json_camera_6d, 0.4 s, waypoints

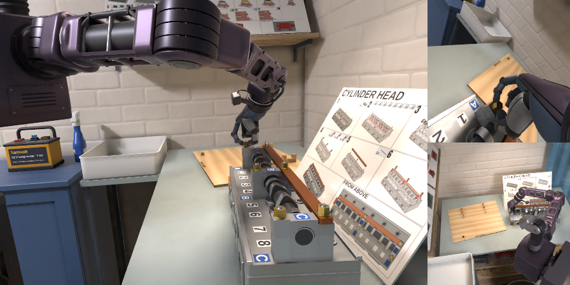R 85 9 728, 6 98 20, -34 -17 92, 0, tips 6 29 90, 23 46 91, 5 37 58, -8 34 53, -17 33 48. Base. Camera 294, -5 -98 -21
{"arm": {"position": [0.085, 0.009, 0.728], "rotation": [-0.939, 0.122, -0.322, -0.339, -0.172, 0.925], "gripper": 0.000, "thumb": [0.006, 0.029, 0.090], "index": [0.023, 0.046, 0.091], "middle": [0.005, 0.037, 0.058], "ring": [-0.008, 0.034, 0.053], "little": [-0.017, 0.033, 0.048]}, "base": [0.000, 0.000, 0.000]}

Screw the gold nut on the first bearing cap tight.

{"arm": {"position": [0.084, 0.009, 0.728], "rotation": [-0.939, 0.122, -0.322, -0.339, -0.172, 0.925], "gripper": 0.000, "thumb": [0.013, 0.034, 0.088], "index": [0.019, 0.041, 0.089], "middle": [0.005, 0.037, 0.058], "ring": [-0.008, 0.034, 0.053], "little": [-0.017, 0.034, 0.048]}, "base": [0.000, 0.000, 0.000]}
